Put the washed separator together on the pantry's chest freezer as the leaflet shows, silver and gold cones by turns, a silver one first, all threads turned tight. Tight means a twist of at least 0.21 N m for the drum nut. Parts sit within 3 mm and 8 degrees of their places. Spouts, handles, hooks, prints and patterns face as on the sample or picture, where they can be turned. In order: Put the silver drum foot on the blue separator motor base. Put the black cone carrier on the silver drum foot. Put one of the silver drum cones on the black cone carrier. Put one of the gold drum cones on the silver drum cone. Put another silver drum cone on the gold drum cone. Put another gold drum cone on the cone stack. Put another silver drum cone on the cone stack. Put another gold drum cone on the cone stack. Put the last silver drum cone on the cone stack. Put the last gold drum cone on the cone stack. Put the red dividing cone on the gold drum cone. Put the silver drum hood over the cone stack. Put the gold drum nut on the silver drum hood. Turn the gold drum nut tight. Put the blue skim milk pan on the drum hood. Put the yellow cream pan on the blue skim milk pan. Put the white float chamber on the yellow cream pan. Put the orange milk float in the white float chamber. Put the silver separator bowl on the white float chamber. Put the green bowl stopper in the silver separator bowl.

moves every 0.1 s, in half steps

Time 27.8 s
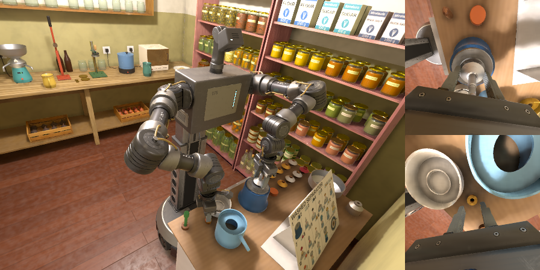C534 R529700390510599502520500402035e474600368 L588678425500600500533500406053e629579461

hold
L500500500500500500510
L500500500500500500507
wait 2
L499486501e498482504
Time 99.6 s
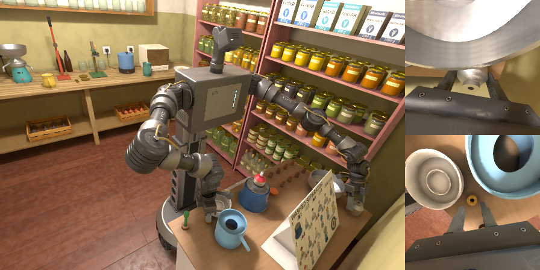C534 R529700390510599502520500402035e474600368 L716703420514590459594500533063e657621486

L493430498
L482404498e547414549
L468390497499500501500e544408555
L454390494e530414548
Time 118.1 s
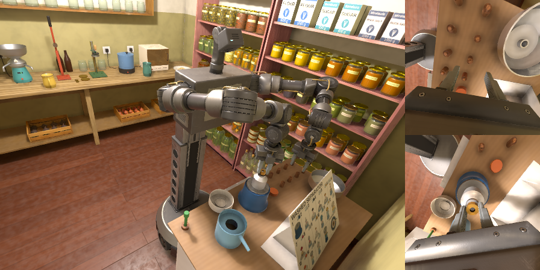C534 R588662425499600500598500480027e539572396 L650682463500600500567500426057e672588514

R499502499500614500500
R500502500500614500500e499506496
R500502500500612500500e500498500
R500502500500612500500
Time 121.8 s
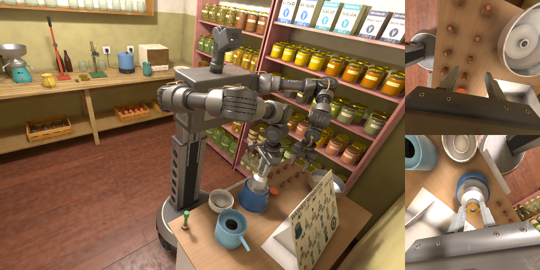C534 R588663425500600500469500595033e538570397 L650682463500600500567500426057e672588513

R500500500500386500500
R500500500500386500500
R499500501501384501500e501476513
R499498501500384500500
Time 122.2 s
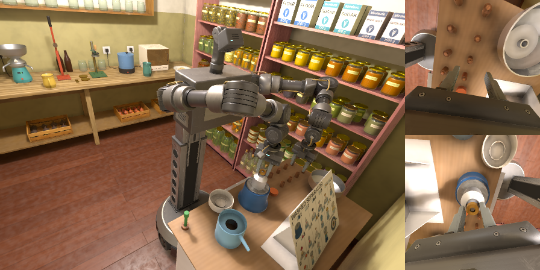C534 R588663425500600500410500543033e539566399 L650682463500600500567500426057e672588514

R500498500500384500500
R500500500500386500500e501476516
R500500500500386500500
R500500500500384500500
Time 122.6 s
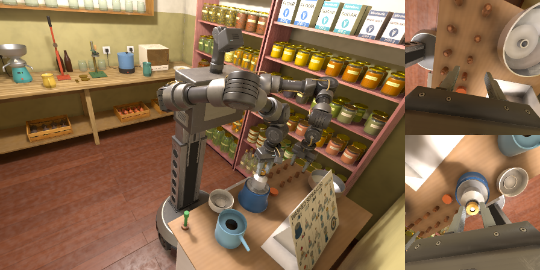C534 R588663425500600500407500463033e539561403 L650682463500600500567500426057e672588514

R500500500500384500500e502478517
R500500500501386499500
R499498501501386499500
R500498500500386500500e503476521
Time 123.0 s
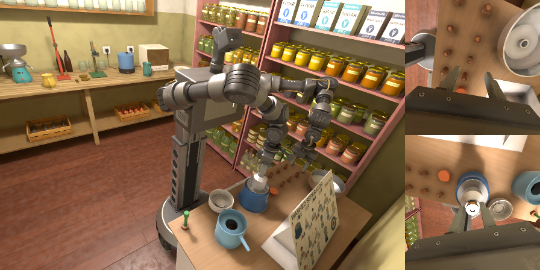C534 R588663425500600500464500407033e539557406 L650682463500600500567500426057e672588514

R499500499500384500500
R500500500500386500500e501492510
R499500501500386500500
R500500500500384500500e500504497
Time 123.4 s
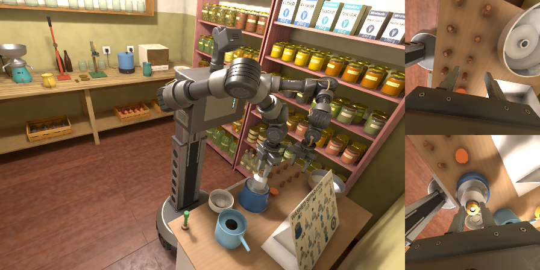C534 R588663425500600500545500410033e540554409 L650682463500600500567500426057e672588514

R500500500500386500500
R500500500500386500500e500502497
R499500499500384500500
R500500500500386500500e499502496
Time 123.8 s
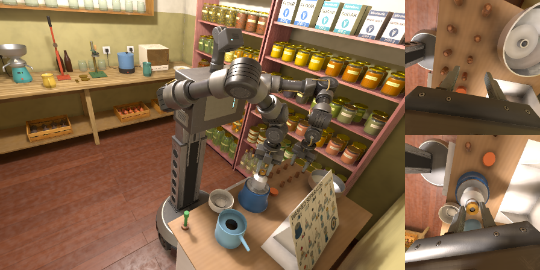C534 R588663425500600500596500471033e540554409 L650682463500600500567500426057e672588514

R499500501500384500500e500502497
R499500501500384500500
R499500499500392500500
R500498500500432500500
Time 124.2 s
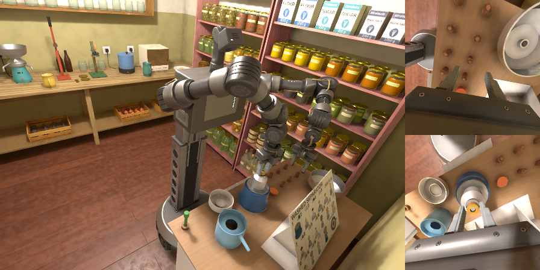C534 R588663425500600500587500550033e540553410 L650682463500600500567500426057e672588513

R501498501500472500500
hold
R499500499500500500495
hold
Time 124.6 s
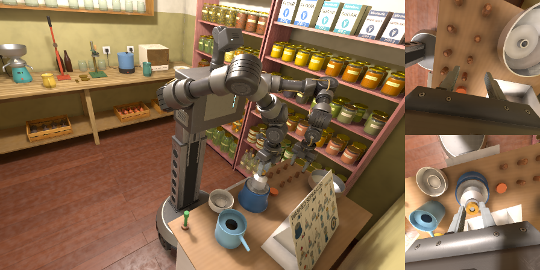C534 R588663425500600500580500560033e540552411 L650682463500600500567500426057e672588513

hold
R500500500500502500495
hold
R500500500500500500495
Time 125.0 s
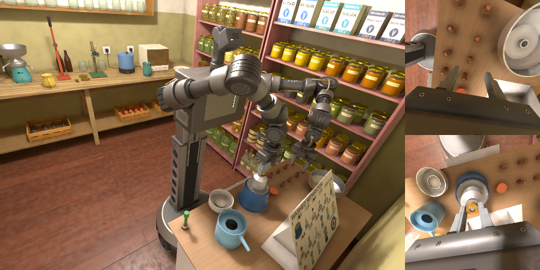C534 R588663425500600500580500559027e540552411 L650682463500600500567500426057e672588513

R499500501500502500500
R499502501500516500500
R500502500500536500500
R500502500501568501500
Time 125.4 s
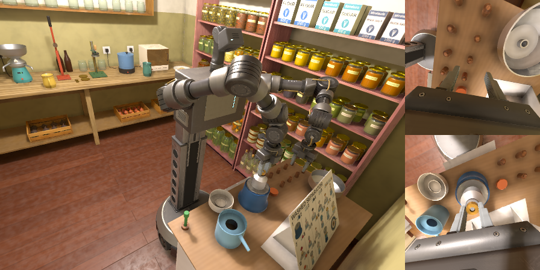C534 R588663425500600500590500545027e540553410 L650682463500600500567500426057e672588513

R500502500500596500500
R500502500500610500500
R500502500500612500500
R500502500500612500500e497520481
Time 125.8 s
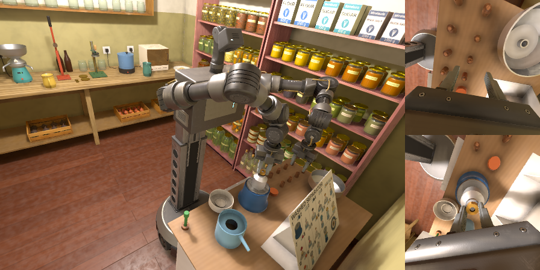C534 R588663425500600500595500470027e540557406 L650682463500600500567500426057e672588513

R500502500500612500500
R500502500500612500500
R500502500500614500500
R500502500500614500500e497520484
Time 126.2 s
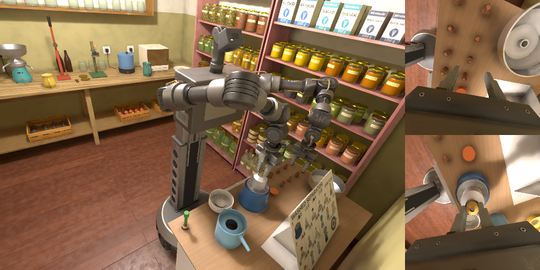C534 R588663425500600500545500411027e539562402 L650682463500600500567500426057e672588514

R500502500500614500500
R500502500500612500500
R500502500500612500500
R500502500500612500500
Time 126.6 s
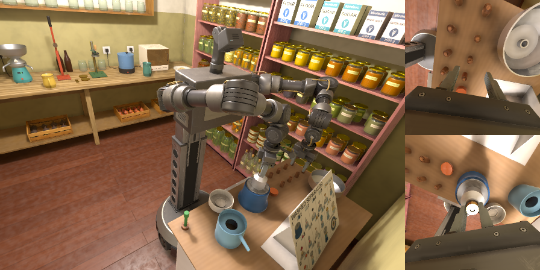C534 R588663425500600500467500406027e538566399 L650682463500600500567500426057e672588514

R500502500500614500500e499518490
R500502500500614500500
R500502500500614500500
R500502500500612500500
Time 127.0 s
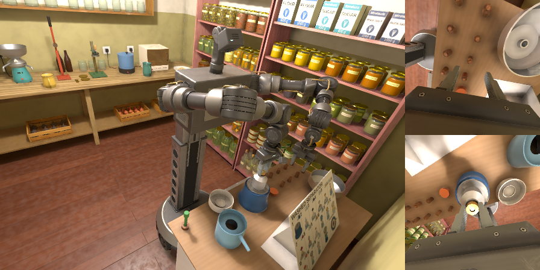C534 R588663425500600500409500458027e538570397 L650682463500600500567500426057e672588514

R499502499500612500500e500512494
R499502499500614500500e501498501
R499500499499612501500
R499500499499612501500e503500503
